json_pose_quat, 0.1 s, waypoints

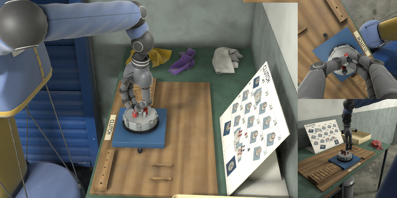R 645 -123 940, -16 3 -99, -88 45 15, 5, tips 0 -14 176, 15 14 177, -15 14 177. Base. Camera 1049 -1318 1805, -23 80 -56, 96 26 -3
{"arm": {"position": [0.645, -0.123, 0.940], "rotation": [0.060, 0.522, -0.850, -0.052], "gripper": 0.005, "thumb": [0.000, -0.014, 0.176], "index": [0.015, 0.014, 0.177], "middle": [-0.015, 0.014, 0.177]}, "base": [0.000, 0.000, 0.000]}

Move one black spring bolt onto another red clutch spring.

{"arm": {"position": [0.645, -0.126, 0.940], "rotation": [0.068, 0.421, -0.901, -0.075], "gripper": 0.000, "thumb": [0.000, -0.008, 0.173], "index": [0.015, 0.009, 0.175], "middle": [-0.015, 0.008, 0.175]}, "base": [0.000, 0.000, 0.001]}
